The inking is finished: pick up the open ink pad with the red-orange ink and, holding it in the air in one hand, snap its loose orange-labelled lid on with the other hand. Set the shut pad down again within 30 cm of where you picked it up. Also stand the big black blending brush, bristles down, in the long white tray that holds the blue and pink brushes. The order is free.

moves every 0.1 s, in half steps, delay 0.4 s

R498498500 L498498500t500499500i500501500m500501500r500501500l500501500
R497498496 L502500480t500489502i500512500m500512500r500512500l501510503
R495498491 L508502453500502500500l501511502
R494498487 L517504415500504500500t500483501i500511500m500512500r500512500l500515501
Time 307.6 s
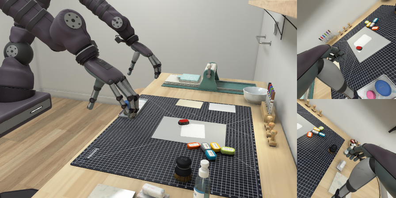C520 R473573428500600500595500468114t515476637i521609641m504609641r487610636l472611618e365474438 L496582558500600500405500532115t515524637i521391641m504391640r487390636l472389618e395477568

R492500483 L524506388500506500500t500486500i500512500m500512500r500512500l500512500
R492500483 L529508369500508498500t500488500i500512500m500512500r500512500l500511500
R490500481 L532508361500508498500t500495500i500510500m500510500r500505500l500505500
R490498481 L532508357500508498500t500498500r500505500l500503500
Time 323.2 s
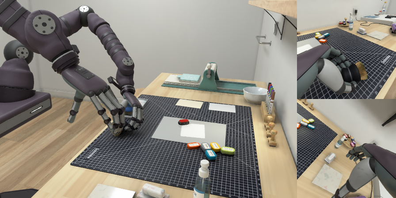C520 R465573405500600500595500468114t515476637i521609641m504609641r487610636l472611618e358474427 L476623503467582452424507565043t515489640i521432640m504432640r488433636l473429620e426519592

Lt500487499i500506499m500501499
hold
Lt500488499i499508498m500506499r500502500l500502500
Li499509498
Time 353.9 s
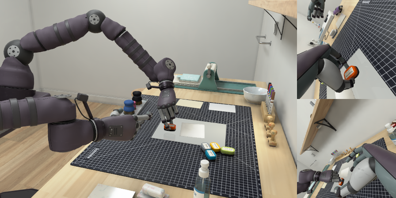C520 R489584447530513594595499470052t515495640i515589640m507535580r491532570l478532563e365556367 L524623504530595487532503595016t515480640i515437641m506462565r491463557l477465552e444523556

Lt500507500i500493499m500501503r500502503l500501503
Lt501508500m500501507r500502506l500503506
Lt501507500m500501507r500502506l501503507
Lt501505500m500500507r500501507l500502506
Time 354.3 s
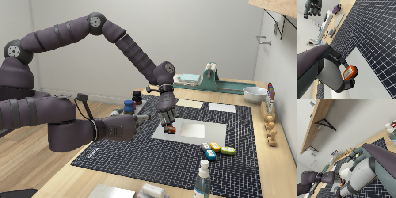C520 R489583447530513594595499470052t515495640i515589640m507535580r491532570l478532563e365556367 L524626504530595487532503595018t515481640i515436641m506462565r491463557l477465552e444525557

L498490502t501506500i500498500m500501506r500502506l500501505
L498472502m500501506r500502505
L498446500t501514500i500487500m500502504r500501503
L496424500t500519500i500478500
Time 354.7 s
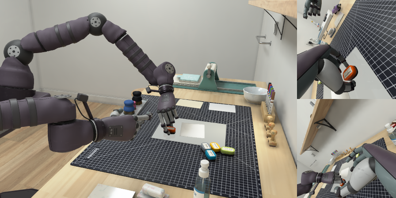C520 R489584447530513594595499470052t515495640i515589640m507535580r491532570l478532563e365556367 L524626504530595487532503595027t514487639i515429640m506463572r491465562l478467557e444525557

L494406501r500500501
L489396505t500507500
L487396506
L487406504e473454505
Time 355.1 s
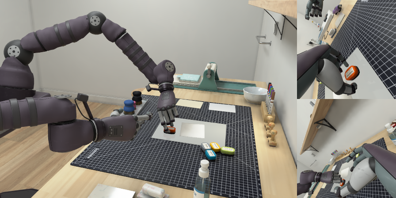C520 R489584447530513594595499470052t515495640i515589640m507535580r491532570l478532563e365556367 L524623504530595487532503595036t515495640i515425641m506465579r491468569l478468562e444523557

L489430505
hold
L496480501
hold
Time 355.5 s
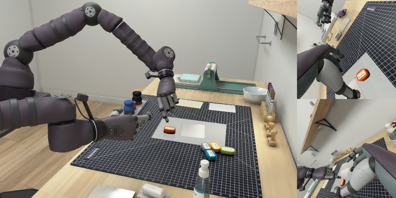C520 R489584447530513595595499470052t515495640i515589640m507535580r491532570l478532563e365556367 L523608504530594487532503595060t515510640i515406641m507465579r491468570l478468562e439513557

hold
hold
hold
hold
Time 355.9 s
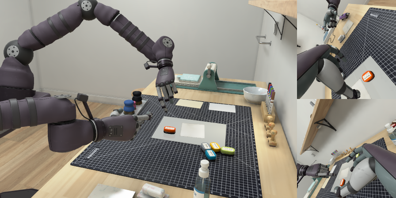C520 R489584447530513594595499470052t515495640i515589640m507535580r491532570l478532563e365556367 L522599505530595487532503595060t515510640i515406640m507465579r491468570l478468562e436509558

hold
R498498500
hold
hold
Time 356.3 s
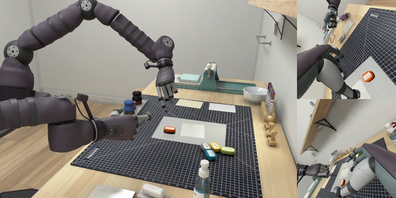C520 R489584447530513594595499470052t515495640i515589640m507535580r491532570l478532563e365556367 L522599505530595487532503595060t515510640i515406640m507465579r491468570l478468562e436509558

hold
R498498500
hold
hold
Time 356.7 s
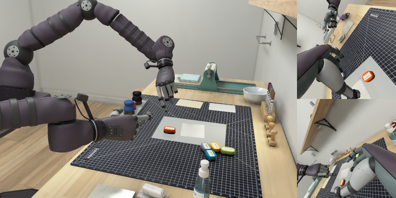C520 R489584447530513594595499470052t515495640i515589640m507535580r491532570l478532563e365556367 L522599505530595487532503595060t515510640i515406640m507465579r491468570l478468562e436509558

done
